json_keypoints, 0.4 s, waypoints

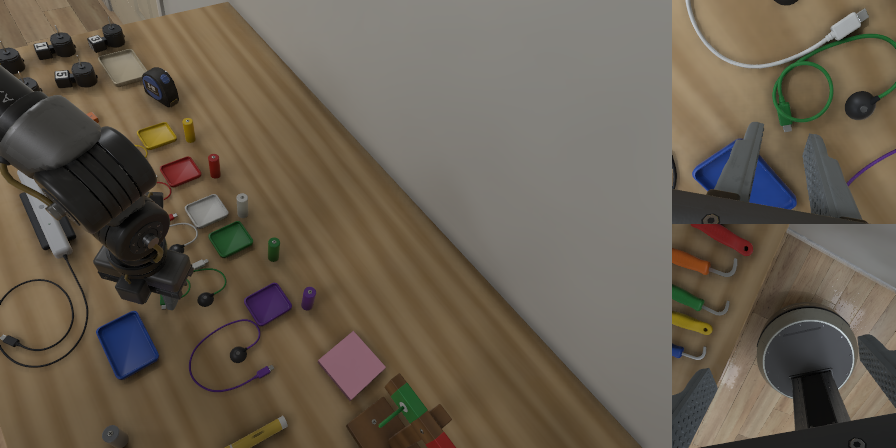R 457 26 1055, 0 0 -100, 0 -100 0, 110. L 236 584 838, 0 0 -100, 100 3 0, 32. Camera 479 350 1487, -3 58 -82, 96 25 15
{"right": {"points": [457.0, 26.1, 1174.6, 456.9, 90.9, 1054.5, 457.0, -39.1, 1054.7]}, "left": {"points": [235.9, 584.4, 957.9, 262.0, 585.3, 837.9, 209.6, 583.6, 837.9]}}

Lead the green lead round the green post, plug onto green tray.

{"right": {"points": [456.4, 25.9, 1174.9, 456.3, 90.7, 1054.8, 456.4, -39.3, 1054.9]}, "left": {"points": [237.0, 585.8, 933.9, 262.5, 587.1, 813.8, 210.2, 585.0, 814.1]}}
